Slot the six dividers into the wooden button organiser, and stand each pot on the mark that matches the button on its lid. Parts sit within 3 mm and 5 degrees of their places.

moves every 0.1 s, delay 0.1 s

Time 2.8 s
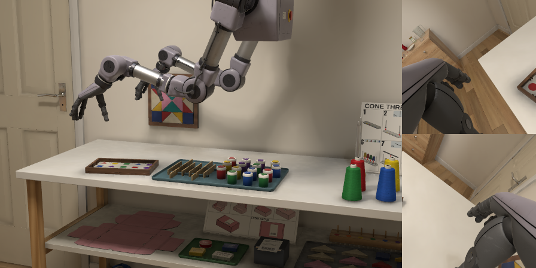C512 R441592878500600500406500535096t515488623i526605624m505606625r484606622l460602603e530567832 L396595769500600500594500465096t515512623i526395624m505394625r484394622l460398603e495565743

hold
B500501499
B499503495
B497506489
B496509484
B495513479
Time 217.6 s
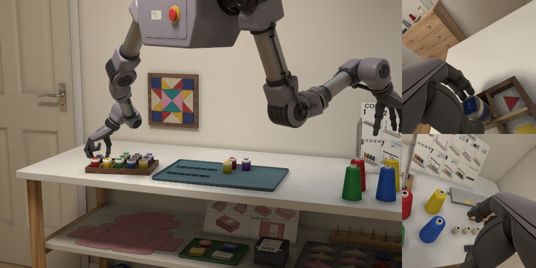C512 R643592687500600500580500560096t515488623i526605624m505606625r484606622l460602603e556567637 L393645820500600500600500499044t515483625i523424626m505424625r489460564l473462558e427551751

L501476501500501500500
L510475499500505500500
L523481497500510500500
L538489495499514499500
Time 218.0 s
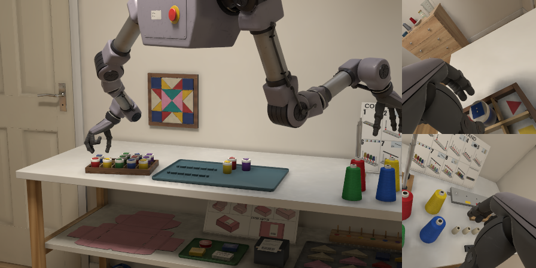C512 R643592688500600500580500560096t515488623i526605624m505606625r484606622l460602603e556567637 L394637820499600500600501496044t515483625i523424626m505424625r489460566l473463559e415545748

L549495495499517499500
L554499495500518499500
L556500495500519500500
L555501496500519500500
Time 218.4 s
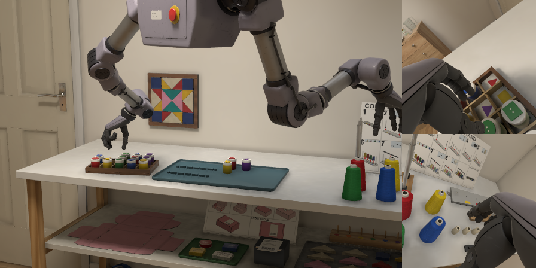C512 R643592687500600500580500560096t515488623i526605624m505606625r484606622l460602603e556567637 L414633818500600500596500472044t515483625i523424626m505424625r489460566l473463559e411545744

L555501496500519499500
L555500495500518499500
L556500495500519500500
L556501495500519500500
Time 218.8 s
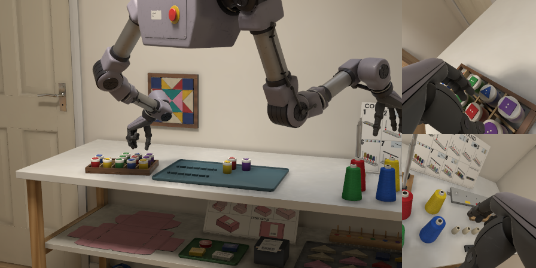C512 R643592688500600500580500560096t515488623i526605624m505606625r484606622l460602603e556567637 L439633816500600500584500446044t515483625i523424626m505424625r489460566l473463559e418554738

L555501495500519499500
L555500495500519499500
L556500495500519500500
L556501495500518500500
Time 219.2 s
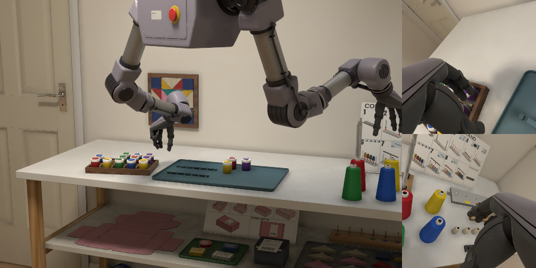C512 R643592687500600500580500560096t515488623i526605624m505606625r484606622l460602603e556567637 L463633814500600500564500423044t515483625i523424626m505424625r489460566l473463559e431563731

L555501496500518499500
L555500495500519499500
L553500495500519500500
L556500495500519499500
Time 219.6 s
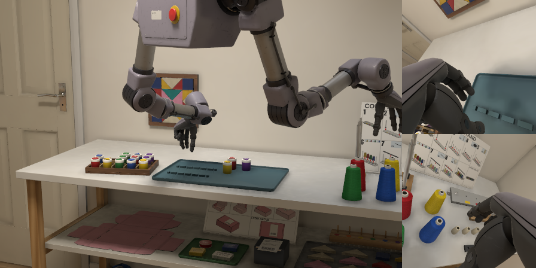C512 R644592687500600500580500560096t515488623i526605624m505606625r484606622l460602603e556567637 L488634812499600500540500409044t515483625i523424626m505424625r489460566l473463559e446570727

L555500496500518499500
L555500495500519499500
L556500495500519499500
L555500495500519500500
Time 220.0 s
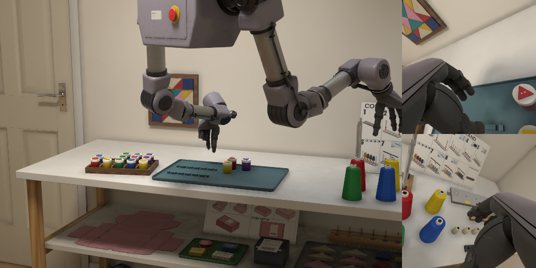C512 R643592687500600500580500560096t515488623i526605624m505606625r484606622l460602603e556567637 L512634809500600500512500401044t515483625i523424626m505424625r489460566l473463559e462572724

L554500495500519500500
L548502496500516499500
L540504497500514499500
L525511498500511499500
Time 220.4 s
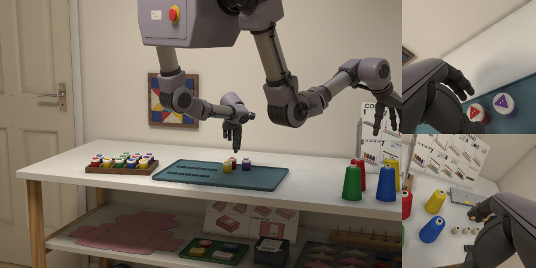C512 R644592687500600500580500560096t515488623i526605624m505606625r484606622l460602603e556567637 L536634807499600500485500401044t515483625i523424626m505424625r489460566l473463559e478571724

L512517498500507499500
L504513499
hold
L500500500500500500500
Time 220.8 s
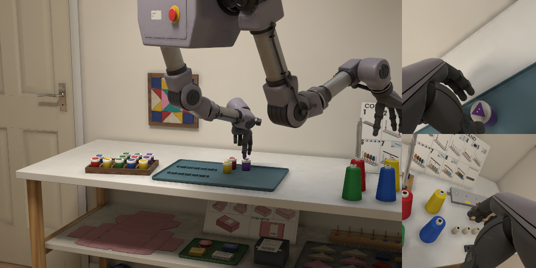C512 R643592687500600500580500560096t515488623i526605624m505606625r484606622l460602603e556567637 L543639806500600500473500404044t515483625i523424626m505424625r489460566l473463559e483569725

hold
L499502500
L500507501500501500500
L500513500
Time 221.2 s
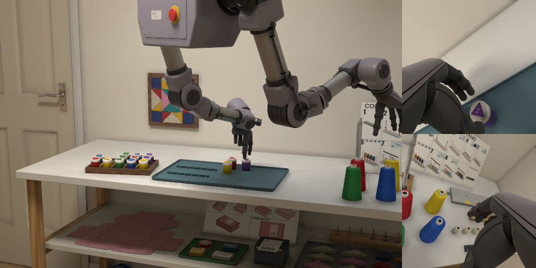C512 R643592687500600500580500560096t515488623i526605624m505606625r484606622l460602603e556567637 L543640806500600500473500404044t515483625i523424626m505424625r489460566l473463559e483569725

L501515499
L501513499
hold
L500502500
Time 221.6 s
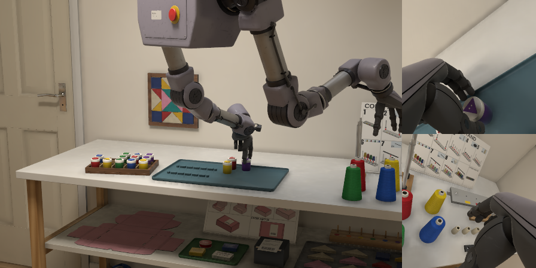C512 R644592687500600500580500560096t515488623i526605624m505606625r484606622l460602603e556567637 L544645806500600500472500404044t515483625i523424626m505424625r489460566l473463559e485568727

hold
Lt500496500i500504500m500504500
Lt500494500i499506500m500505500
Lm500505500
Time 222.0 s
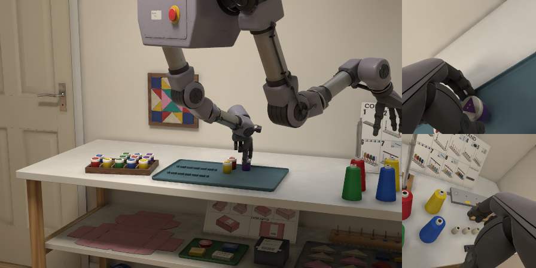C512 R643592687500600500580500560096t515488623i526605624m505606625r484606622l460602603e556567637 L544646806500600500472500404042t515482625i523425626m505425625r489460566l473463559e486568727

Lt500495500i499506500m500505500
Lt500495500i499506500m500505500
Lt500499500i500502500m500501500
Lt500494499i500502499m500501499
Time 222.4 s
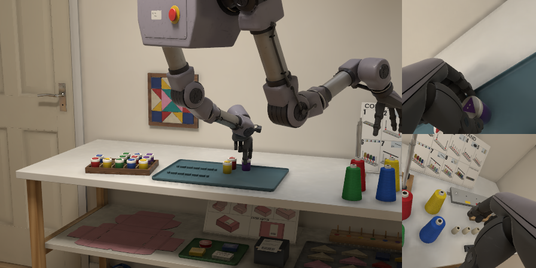C512 R643592687500600500580500560096t515488623i526605624m505606625r484606622l460602603e556567637 L544646806500600500472500404032t515478625i522431626m505431626r489460566l473463559e486568727

Lt501489497i500504498m500503498r500500497l500499498
Lt501486497i500506498m500505498l500500497
Lt501488497r500500497
L500493501i499507499m500506499r500500497l500500498
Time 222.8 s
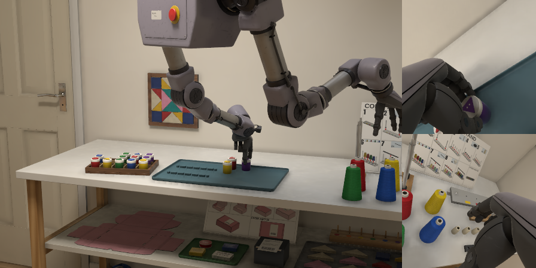C512 R643592687500600500580500560096t515488623i526605624m505606625r484606622l460602603e556567637 L544646806500600500472500404031t515476624i523430625m505430625r489460563l473462557e486568727

L500480501l500500498
L500470500m500506498r500500497l500500498
L500464500
L494468501500498500500r500499497l500499498
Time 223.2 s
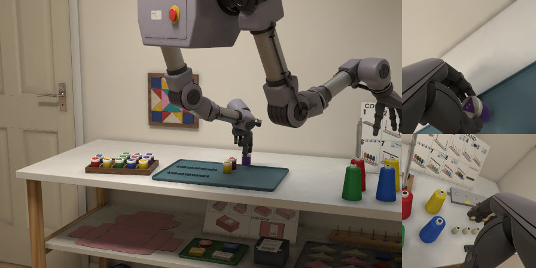C512 R643592687500600500580500560096t515488623i526605624m505606625r484606622l460602603e556567637 L544638806500600500472500404031t515477624i522431626m505431626r489460560l473462555e483569725

L483478502500496500500
L469488502500495500500
L457495504500493500500t502488498r500499499l500499498
L449499505500492500500
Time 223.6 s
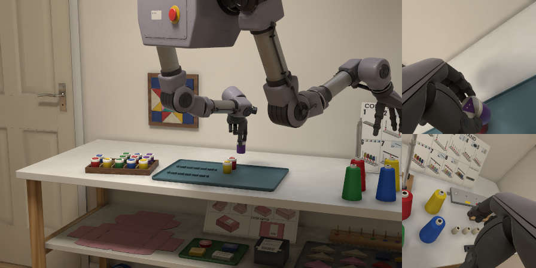C512 R644592687500600500580500560096t515488623i526605624m505606625r484606622l460602603e557567637 L536628807500600500477500403031t515477624i522431626m505431625r488459557l473462553e475571723

L445500505500492501500
L444500504500491501500r500499499l500499499
L446500505500491500500
L445500505500492500500
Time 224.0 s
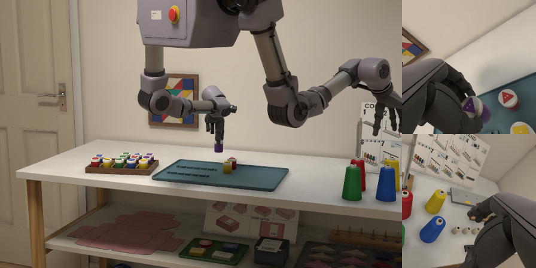C512 R643592687500600500580500560096t515488623i526605624m505606625r484606622l460602603e556567637 L513627809500600500490500401031t515477625i522431626m505431625r488458556l472460551e455572724

L446500505500492500500
L446500505500491500500
L445500505500491500500
L445500505500492501500
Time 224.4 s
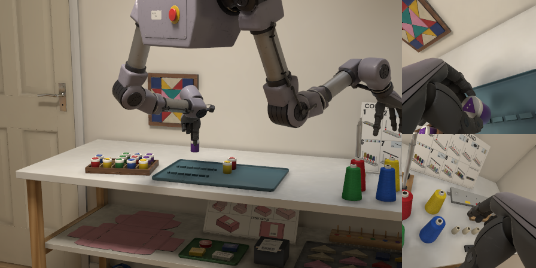C512 R644592687500600500580500560096t515488623i526605624m505606625r484606622l460602603e557567637 L489627811500600500503500400031t515477625i522431626m505431625r488457556l472460551e433566727

L444500505500491501500
L447500505500491500500
L445500504500491500500
L445499505500492500500
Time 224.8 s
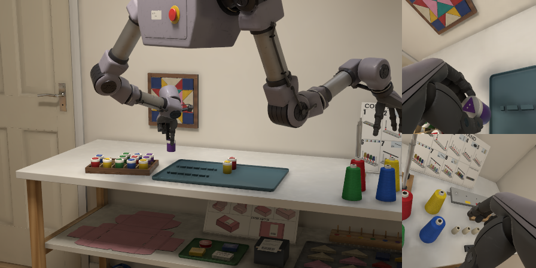C512 R644592687500600500580500560096t515488623i526605624m505606625r484606622l460602603e557567637 L465627813500600500516500401031t515477625i522431626m505431625r488457556l472460551e414554732

L445500505500492500500
L446500505500492501500
L445500504499491501500
L446499505500491500500
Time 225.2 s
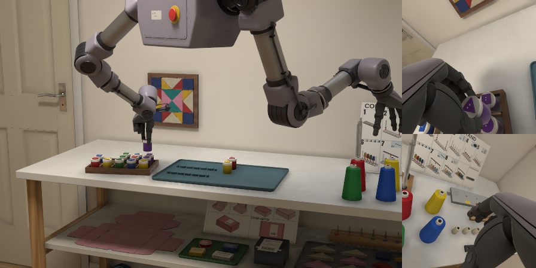C512 R644592687500600500580500560096t515488623i526605624m505606625r484606622l460602603e557567637 L440627816500600500528500404031t515477625i522431626m505431625r488457556l472460551e400537739

L446500505500491500500
L447500504500492500500
L454499504500493500500
L465503503500494501500
